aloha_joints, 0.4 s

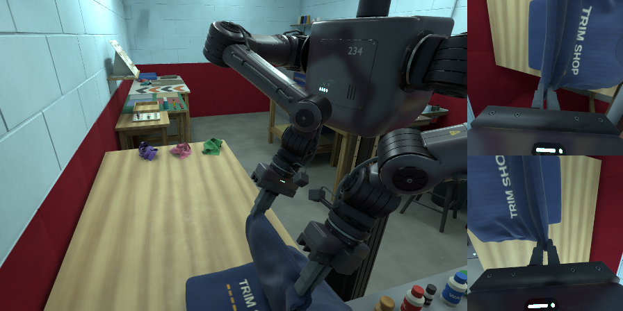R joints 98 -5 -116 111 -80 -24 132, 386 16 1051, 46 -10 -88, 86 -22 47, 8. L joints 107 69 -134 128 -40 -29 31, 442 237 1051, 45 -11 -88, -86 23 -47, 6. Torso joints 909. Base. Camera 718 450 1463, -46 -78 -42, -86 51 0
[1.866, 1.204, -2.334, 2.230, -0.697, -0.499, 0.534, 0.05, 1.707, -0.086, -2.025, 1.935, -1.395, -0.421, 2.304, 0.07, 0.909, 0.000, 0.000, 0.000]

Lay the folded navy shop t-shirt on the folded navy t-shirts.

[1.872, 1.295, -2.352, 2.278, -0.699, -0.521, 0.482, 0.02, 1.696, -0.128, -2.013, 1.943, -1.424, -0.418, 2.351, 0.07, 0.909, 0.015, -0.004, -0.010]
